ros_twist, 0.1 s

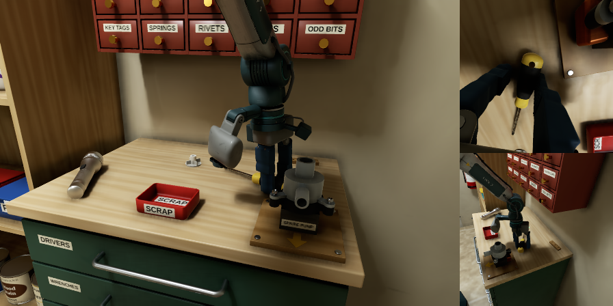R 546 -470 13, 1 -10 -100, -60 79 -8, 45. Camera 15 -307 284, 93 -13 -34, -13 -99 3

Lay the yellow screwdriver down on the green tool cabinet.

twist: {linear: {x: -0.006, y: 0.012, z: 0.061}, angular: {x: 0.00, y: 0.00, z: 0.00}}
gripper: {position: 0.045}
